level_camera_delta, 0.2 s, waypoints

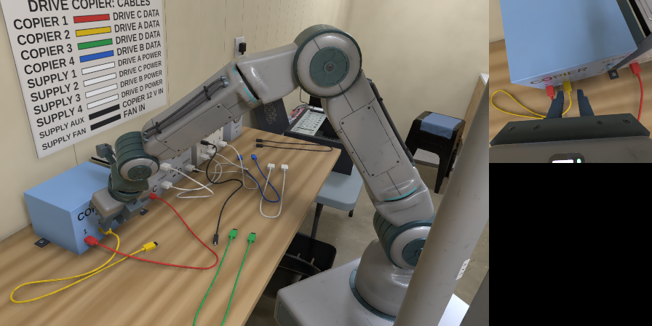R -259 486 615, -39 88 28, 59 0 81, 26. Base. Camera 548, 3 47 88, 100 -6 0

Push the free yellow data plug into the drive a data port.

R506493500500518500500 B500500500
